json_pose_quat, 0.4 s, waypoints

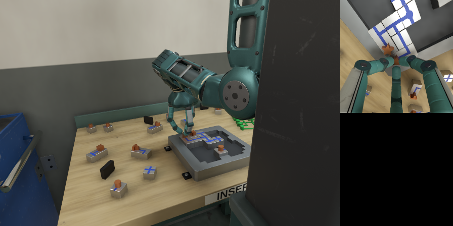R 350 27 72, -2 -1 -100, -57 82 0, 12, tips 0 -14 151, 13 7 151, -12 7 151. Base. Camera -217 223 366, 90 -24 -36, -27 -96 -5
{"arm": {"position": [0.350, 0.027, 0.072], "rotation": [0.014, 0.299, -0.954, 0.003], "gripper": 0.012, "thumb": [0.000, -0.014, 0.151], "index": [0.013, 0.007, 0.151], "middle": [-0.012, 0.007, 0.151]}, "base": [0.000, 0.000, 0.000]}

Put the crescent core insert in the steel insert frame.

{"arm": {"position": [0.399, 0.043, 0.086], "rotation": [0.010, 0.416, -0.909, 0.001], "gripper": 0.025, "thumb": [0.000, -0.021, 0.152], "index": [0.019, 0.010, 0.152], "middle": [-0.019, 0.011, 0.152]}}
